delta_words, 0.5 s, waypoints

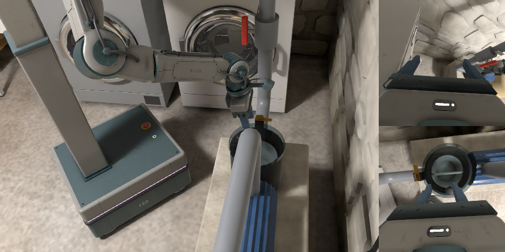R 85 788 758, 19 98 -5, -23 -1 -97, 53. L 80 561 1402, 74 53 -41, -21 -39 -89, 110. Camera 1453, -9 72 69, 99 13 0

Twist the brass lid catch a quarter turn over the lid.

R right 42 down 24 away 69 tipaway 2 tipleft 11 close 22 L right 1 down 1 away 1
